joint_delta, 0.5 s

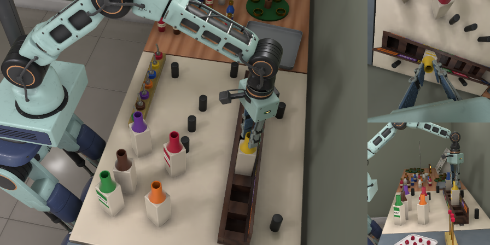R joints -5 43 -11 70 9 68 139, 633 -17 974, 0 1 -100, -56 83 1, 26. Torso joints 339. Base. Camera 606 -750 1903, -13 62 -77, 98 20 0

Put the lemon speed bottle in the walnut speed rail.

R498509499518503472502474 B500500500
